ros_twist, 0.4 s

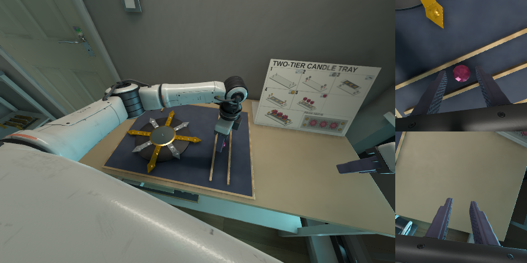R 437 -291 177, 32 -4 -95, 36 -92 16, 35. L 479 62 38, 0 0 -100, 100 -7 0, 58. Base. Head 23 50. Camera 140 30 508, 58 25 -77, 39 -92 0

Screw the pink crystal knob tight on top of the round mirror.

right_twist: {linear: {x: 0.000, y: 0.000, z: 0.000}, angular: {x: 0.00, y: 0.00, z: 0.00}}
right_gripper: {position: 0.035}
left_twist: {linear: {x: 0.001, y: -0.002, z: -0.023}, angular: {x: 0.00, y: 0.00, z: 0.00}}
left_gripper: {position: 0.058}
cmd_vel: {linear: {x: 0.000, y: 0.000}, angular: {z: 0.000}}
head: {pan: 0.00, tilt: 0.00}
